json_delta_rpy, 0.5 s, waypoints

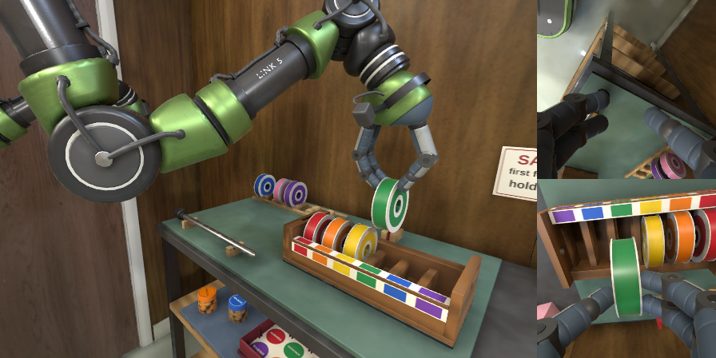R 415 -588 1059, 20 -6 -98, 31 95 0, 19, tips 0 -17 145, 12 19 146, -12 18 146. L 486 31 1043, 14 -23 -96, 97 21 9, 30, tips 0 24 146, 12 -23 147, -12 -23 147. Base. Camera -22 -604 1155, 86 45 -24, 46 -89 1

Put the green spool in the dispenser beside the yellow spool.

{"right": {"position": {"x": 0.2, "y": -1.1, "z": -51.0}, "rotation": {"roll": 1.0, "pitch": -0.5, "yaw": 0.5}, "grip": 0.03, "thumb": {"thumb_x": 0.0, "thumb_y": 7.6, "thumb_z": -2.9}, "index": {"index_x": 0.0, "index_y": -6.8, "index_z": -2.0}, "middle": {"middle_x": 0.0, "middle_y": -7.0, "middle_z": -2.0}}, "left": {"position": {"x": -0.4, "y": -0.1, "z": 0.2}, "thumb": {"thumb_x": 0.0, "thumb_y": 0.3, "thumb_z": 0.1}, "index": {"index_x": 0.0, "index_y": -0.2, "index_z": 0.4}, "middle": {"middle_x": 0.0, "middle_y": -0.2, "middle_z": 0.4}}, "base": {"forward": 0.0, "left": 0.2, "turn_left": 0.0}}
